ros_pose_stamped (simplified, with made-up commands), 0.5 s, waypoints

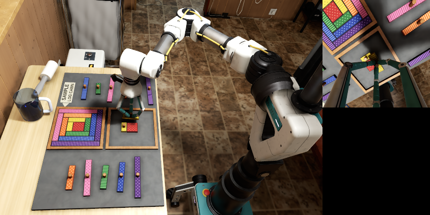R 515 -226 73, 0 0 -100, -89 -45 0, 10, tips 0 -10 199, 10 6 200, -10 6 199. Base. Camera 530 456 953, -13 -63 -77, -99 7 11
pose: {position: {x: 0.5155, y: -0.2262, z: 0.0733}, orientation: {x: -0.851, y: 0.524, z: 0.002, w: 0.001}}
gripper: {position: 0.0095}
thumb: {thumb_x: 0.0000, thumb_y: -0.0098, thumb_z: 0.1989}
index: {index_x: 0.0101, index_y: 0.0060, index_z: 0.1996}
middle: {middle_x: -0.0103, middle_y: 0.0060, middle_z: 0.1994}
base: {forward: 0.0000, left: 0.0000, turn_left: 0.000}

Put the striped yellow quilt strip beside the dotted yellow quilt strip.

pose: {position: {x: 0.5196, y: -0.2344, z: 0.0647}, orientation: {x: -0.866, y: 0.501, z: -0.001, w: -0.001}}
gripper: {position: 0.0000}
thumb: {thumb_x: 0.0000, thumb_y: -0.0065, thumb_z: 0.1983}
index: {index_x: 0.0053, index_y: 0.0033, index_z: 0.1979}
middle: {middle_x: -0.0056, middle_y: 0.0033, middle_z: 0.1978}
base: {forward: 0.0000, left: -0.0002, turn_left: 0.000}
